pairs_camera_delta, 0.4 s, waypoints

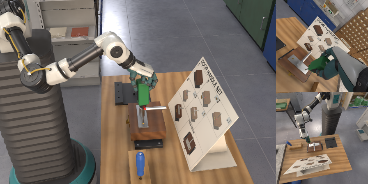R 19 -18 1258, 2 82 58, 97 -16 19, 36, tips 15 20 124, 24 71 125, 7 71 125, -10 42 56, -22 42 51. Base. Camera 1010, -1 -80 -60

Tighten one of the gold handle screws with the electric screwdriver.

position x=+0 y=+5 z=+3 rotation rx=+0.1 ry=-0.2 rz=+0.4 grip=-15 thumb thumb_x=+2 thumb_y=+29 thumb_z=-8 index index_x=-1 index_y=-15 index_z=-4 middle middle_x=-1 middle_y=-15 middle_z=-5 ring ring_x=+0 ring_y=+0 ring_z=+0 little little_x=+1 little_y=-1 little_z=+1 | base forward=+0 left=+0 turn_left=+0.0
